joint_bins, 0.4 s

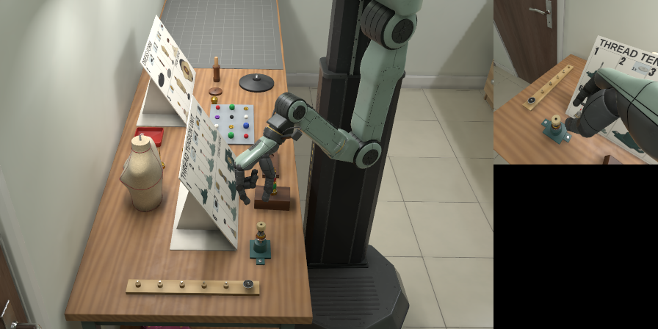R joints 66 -3 138 10 -95 29, 325 -356 166, 40 10 -91, 15 -99 -5, 17, tips 20 31 148, 20 82 150, 8 52 89, -13 48 79. Torso joints 649. Base. Camera 1485 -431 1163, -79 3 -61, 3 100 2

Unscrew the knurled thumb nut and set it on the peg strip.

72 141 116 44 105 160 42 128 128 128 128 128 128 128 128 128 128 128 128 128 128 128 128
